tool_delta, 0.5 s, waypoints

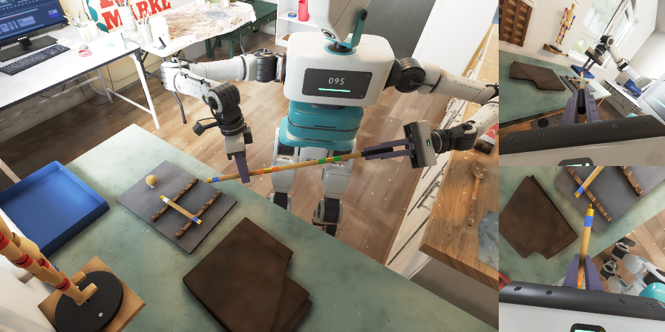R -19 614 537, 18 98 -12, -6 13 99, 14. L 340 551 567, -99 15 -8, -16 -62 77, 14. Base. Camera 1612, -1 73 69, 100 1 0

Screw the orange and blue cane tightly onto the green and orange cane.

R499501500483500500495 L501500500499501627486 B500500500
